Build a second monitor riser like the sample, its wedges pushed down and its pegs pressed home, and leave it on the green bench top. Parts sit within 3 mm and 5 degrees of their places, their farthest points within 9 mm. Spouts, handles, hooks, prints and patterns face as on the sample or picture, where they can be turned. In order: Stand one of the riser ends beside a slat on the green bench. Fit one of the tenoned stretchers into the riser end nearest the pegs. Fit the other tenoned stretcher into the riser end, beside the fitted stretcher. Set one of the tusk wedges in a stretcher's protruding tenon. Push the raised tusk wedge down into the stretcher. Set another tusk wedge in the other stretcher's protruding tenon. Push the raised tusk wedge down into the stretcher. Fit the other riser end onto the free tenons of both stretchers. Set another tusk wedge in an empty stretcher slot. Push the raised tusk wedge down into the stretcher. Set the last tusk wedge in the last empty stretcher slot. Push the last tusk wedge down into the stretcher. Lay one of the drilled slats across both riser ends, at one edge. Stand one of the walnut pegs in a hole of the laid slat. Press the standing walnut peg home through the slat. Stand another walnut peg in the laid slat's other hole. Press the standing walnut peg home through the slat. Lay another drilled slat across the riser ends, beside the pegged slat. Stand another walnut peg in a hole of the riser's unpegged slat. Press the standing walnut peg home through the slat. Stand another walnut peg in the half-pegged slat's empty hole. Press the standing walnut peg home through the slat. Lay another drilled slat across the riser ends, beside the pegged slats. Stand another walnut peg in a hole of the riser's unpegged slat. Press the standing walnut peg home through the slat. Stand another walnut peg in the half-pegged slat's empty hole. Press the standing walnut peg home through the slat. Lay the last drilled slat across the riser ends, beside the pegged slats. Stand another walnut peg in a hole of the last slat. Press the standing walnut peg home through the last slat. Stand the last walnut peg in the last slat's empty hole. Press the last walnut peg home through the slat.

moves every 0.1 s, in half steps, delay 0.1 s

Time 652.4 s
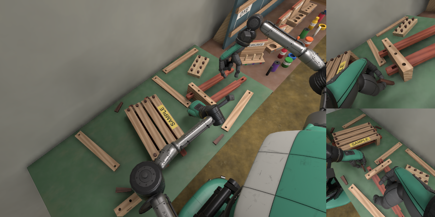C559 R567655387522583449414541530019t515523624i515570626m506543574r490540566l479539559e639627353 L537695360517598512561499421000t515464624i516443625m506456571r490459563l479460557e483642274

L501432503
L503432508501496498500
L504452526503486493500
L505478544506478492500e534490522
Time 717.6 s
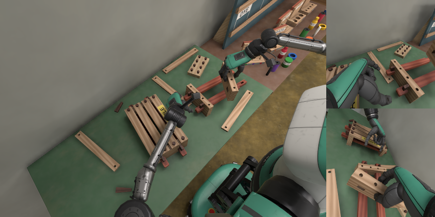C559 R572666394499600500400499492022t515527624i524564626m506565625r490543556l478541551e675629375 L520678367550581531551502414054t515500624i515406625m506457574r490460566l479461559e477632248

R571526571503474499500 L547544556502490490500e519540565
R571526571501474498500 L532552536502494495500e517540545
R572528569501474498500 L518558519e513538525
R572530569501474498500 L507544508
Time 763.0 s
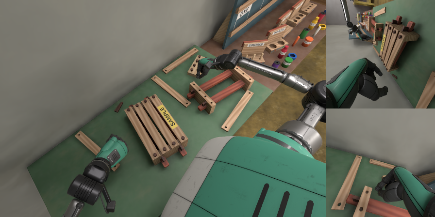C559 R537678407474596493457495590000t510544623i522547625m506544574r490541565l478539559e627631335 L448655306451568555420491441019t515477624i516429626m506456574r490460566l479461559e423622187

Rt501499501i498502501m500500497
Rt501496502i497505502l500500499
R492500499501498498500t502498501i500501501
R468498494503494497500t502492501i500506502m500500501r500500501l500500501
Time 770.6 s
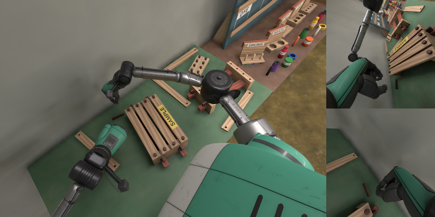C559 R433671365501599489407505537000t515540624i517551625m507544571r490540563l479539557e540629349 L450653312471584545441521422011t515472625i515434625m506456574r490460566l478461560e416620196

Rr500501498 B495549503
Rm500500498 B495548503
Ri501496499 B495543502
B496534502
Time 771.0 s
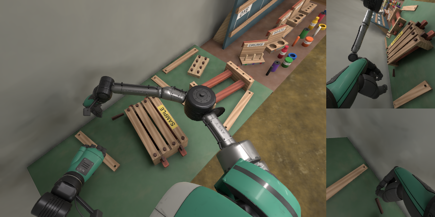C559 R417671347501599489407505537000t515540625i517551625m507544568r490541561l479540555e525629333 L435653294471584545442522421011t515472625i515434625m506457574r490460566l478461560e402620179

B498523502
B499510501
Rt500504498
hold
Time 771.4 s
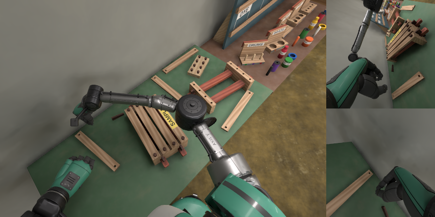C559 R411671340501599490407505536000t515540625i517551626m507544568r490541561l479540555e517629325 L428653287471584545442522421011t515472625i515434625m506457574r490460566l478461560e396620170

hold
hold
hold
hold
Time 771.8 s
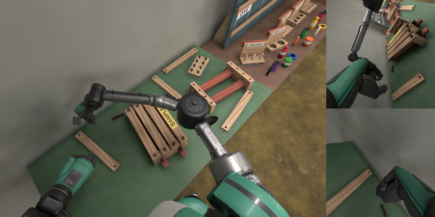C559 R412671341501599489407505536000t515540624i517551626m507544568r490541561l479540555e518629325 L429653288471584545442522421011t515472625i515434625m506456574r490460566l478461560e396620171

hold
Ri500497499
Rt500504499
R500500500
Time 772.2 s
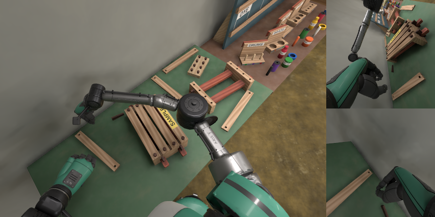C559 R412671341501599489407505536000t515540624i517551626m507544568r490541561l479540555e518629325 L429653288470584545442522421011t515472625i515434625m506456574r490460566l478461560e396620170

R505510509506510496500t500499499i500501500m500500501r500500501l500500501
R513524519512520492500t500491500i499511501m500500504r500500502l500500502
R517532525516526489500t500485500i498519501m499500506r500501503
R518536528516528488500t500486501i498517500r500501503l500500502
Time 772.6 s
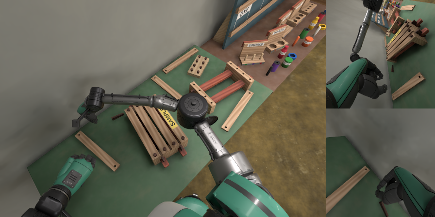C559 R414675344504600495411506546000t515535624i516556626m507543570r490541562l478540556e518629325 L429653288471584545442522421011t515472625i515434625m506456574r490460566l478461560e396620170

R516536527518530488500r500500502l500500502
R516536527519530487500m500500501
R518536528519530487500t500499500r500499501
R517538530516530488500r500499501l500499501
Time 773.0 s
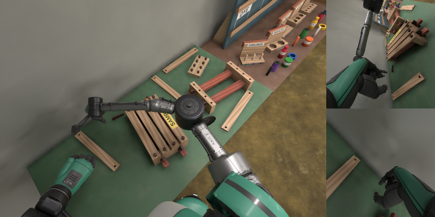C559 R417682350512599505423507563018t515524625i515570626m506544574r490541565l478540558e516629324 L429653288470584545442522421011t515472625i515434625m506456574r490460566l478461560e396620170

R517538530516528488500
R517538530518528488500t500501500e466504483
R516534527518528488500
R514528524516524489500l501500500
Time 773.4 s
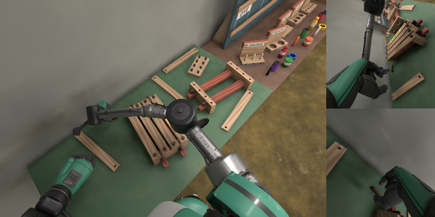C559 R422691358525596514441503581018t515524624i515570626m506544574r490540566l478539559e510630321 L429653288470584545442522421011t515472625i515434625m507456574r490460566l478461560e396620170

R509520515510516493500
hold
hold
hold
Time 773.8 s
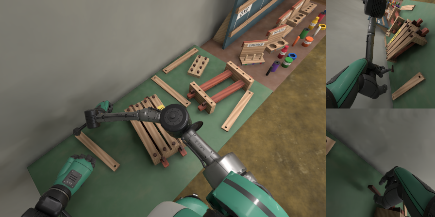C559 R424694361530594517450500586017t515525624i515570626m506544574r490540566l479539559e505632318 L429653288470584545442522421011t515472625i515434625m506456574r490460566l478461560e396620170

hold
R499516506501500498500
R501534513
R503542512
R505536509t500503500i500497500
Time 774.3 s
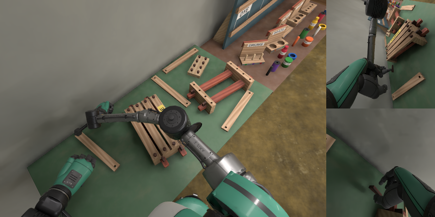C559 R423697362530594517450501586017t515525624i515570626m506544574r490540566l479539559e504634317 L429653288470584545442522421011t515472625i515434625m506456574r490460566l478461560e396620170

R503526503t500505500i500495500
R502514501t500505500i500494500
Rt500505500i500494500
Rt500504500i500494500
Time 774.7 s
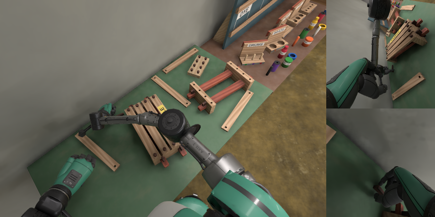C559 R424704363531594517450501586011t515529624i515566626m506544574r490540566l479539559e504638316 L429653288470584545442522421011t515472625i515434625m506456574r490460566l478461560e396620170

Rt500504500i501494500
Rt500504500i501494500
Rt500505500i501494500
Rt500505500i501494500
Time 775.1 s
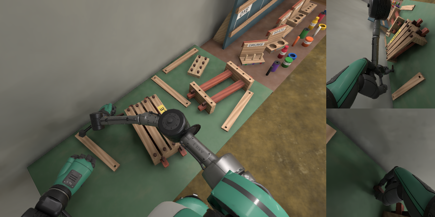C559 R424704364531594517450500586003t515534624i516559626m506544574r490540566l479539559e504638316 L429653288471584545442522421011t515472625i515434625m506456574r490460566l478461560e396620170

R500500500500498500500t500501500i500497500
R500500500t501504498i501494497m500500499
Rt501507497i501491496m500500497r500500497l500500498
Rt501509497
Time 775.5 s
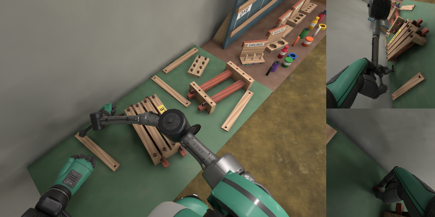C559 R424704364530594518449500586000t515535625i516556627m506544574r490540566l479539559e504638317 L429653288471584545442522421011t515472625i515434625m506457574r490460566l478461560e396620170

R500498500t501510497i502491497m500500497r500500497l501500497
R500486500t501509498m500500497r500500497
R500472500m500500497r500500497l501501498
R500452500i501490497m500500497r500500497l500500498
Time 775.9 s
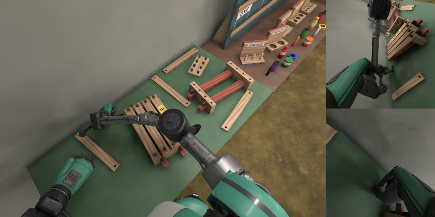C559 R424704364530594518449501586000t515536624i517556626m506544571r490540563l479539557e504637317 L429653288471584545442522421011t515472625i515434625m506456574r490460566l478461560e396620170

R501436498
R503424497m500500497r500501498l500501498e511458509
R508418493e515454511
R517416481e526454516
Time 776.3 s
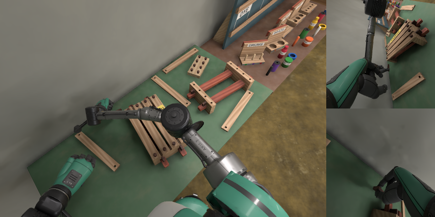C559 R424691363530594518449500586000t515536625i516555626m506544567r490540559l479539554e506631319 L429653288471584545442522421011t515472625i515434625m506456574r490460566l478461560e396620170

R527420473m500501498r499501499l500501499e533458519
R528432471e535462516
R525448474
R515472485
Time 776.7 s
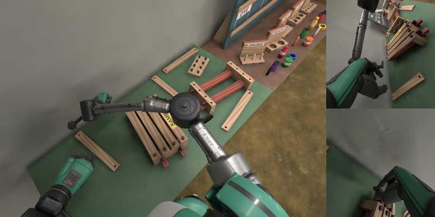C559 R429674358530594518449500586000t515536625i516555626m506545565r490541558l479541553e513622322 L429653288471584545442522421011t515472625i515434625m506457574r490460566l478461560e396620170

hold
hold
hold
hold
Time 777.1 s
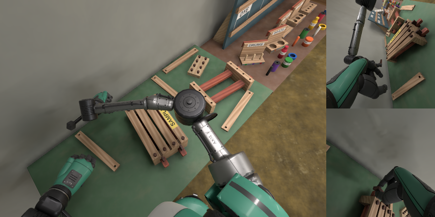C559 R431670356530594518449500586000t515536625i516555626m506545564r490542558l478541552e515620323 L429653288471584545442522421011t515472625i515434625m506456574r490460566l478461560e396620170

hold
B500498500
B499493500
B498485500
B496477500
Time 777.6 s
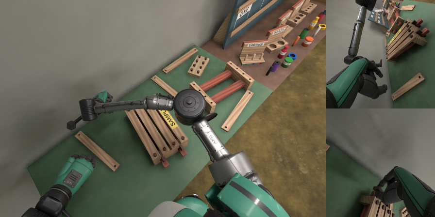C559 R431670357531594518449501586000t515536625i516555626m506545564r490542558l478541552e516620324 L430653288471584545442522421011t515472625i515434625m506457574r490460566l478461560e397620171

B495470500
R505498502 B494463500
B494457501
B493451501
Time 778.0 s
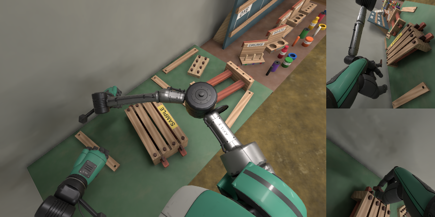C559 R442670364531594518449501586000t515536625i516555626m506545564r490542558l478541552e526620331 L441653296471584545442522421011t515472625i515434625m507456574r490460566l478461560e407620178

B492447500
B491444500
B491441501
B491440501
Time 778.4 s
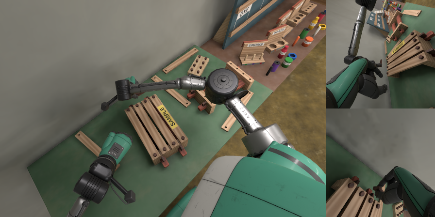C559 R461670377531594518449501586000t515536625i516555626m506545564r490542558l478541552e545620344 L459653309471584545443522421011t515472625i515434625m506456574r490460566l478461560e426620191

B491439500
B491440500
B491442501
B491445501
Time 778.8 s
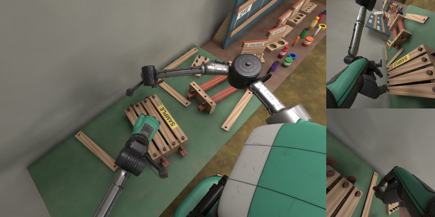C559 R480670391530594518449501586000t515536625i516555626m506545564r490542558l478541552e567620360 L479653322470584545443522421011t515472625i515434625m506456574r490460566l478461560e448620207

B492448500
B493452500
B494458500
B495465500
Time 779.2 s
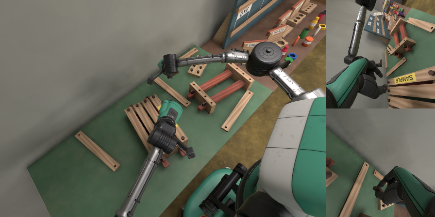C559 R502670406530594518448501586000t515536625i516555626m506545564r490542558l478541552e585620373 L500653338470584545443522421011t515472625i515434625m506456574r490460566l478461560e467620220

B496472500
B496478500
B498486500
hold
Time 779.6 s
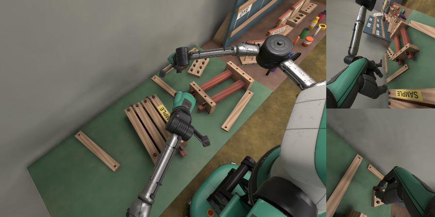C559 R512670414530594517448501586000t515536625i516555626m506545564r490542558l478541552e596620381 L511653345470584545443522421011t515472625i515434625m506456574r490460566l478461560e478620227

Rt502509497r500501499
hold
hold
hold
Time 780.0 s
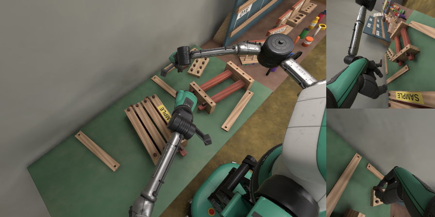C559 R513670414531594518448501586000t515536624i516555626m506545564r490542557l478541552e597620381 L511653346470584545443522421011t515472625i515434625m506456574r490460566l478461560e479620228

hold
hold
hold
hold
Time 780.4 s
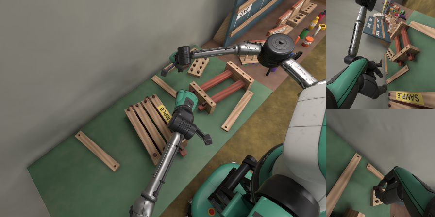C559 R513670414530594518448501586000t515536624i516555626m506545564r490542557l478541552e597620381 L512653346470584545443522421011t515472625i515434625m506456574r490460566l478461560e479620228

hold
R527490503493500510500
R557480506487500520500
R579472509483500528500
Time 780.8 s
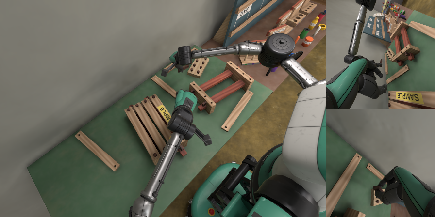C559 R515670414528595516448501586000t515536624i516555626m506545564r490542557l478541552e600620383 L512653346470584545443522421011t515472625i515434625m506456574r490460566l478461560e479620228

R588474509480500530500
R591478508479500532500
R591484508477500531500e634514505
R591488508477500531500e636516491
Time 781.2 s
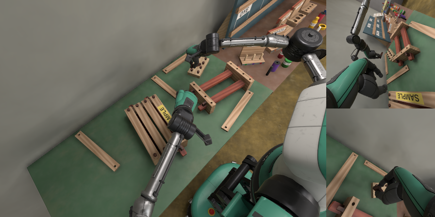C559 R532665416506600503448500585000t515536624i516555626m506545564r490542557l478541552e628621390 L512653346470584545443522421011t515472625i515434625m507456574r490460566l478461560e479620228

R593490509477502531500
R593494509477502531500
R593500507477500531500
R592502506477500531500
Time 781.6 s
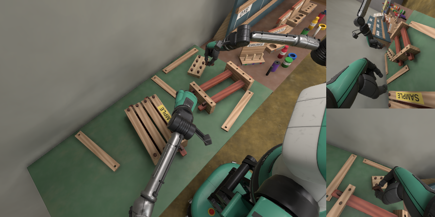C559 R551663417482597487448502585000t515536624i516555626m506545564r490542557l478541552e656626385 L512653346470584545443522421011t515472625i515434625m506456574r490460566l478461560e479620228

R591500508477502531500
R590502510478502530500
R591504508478500530500
R591504508477500531500
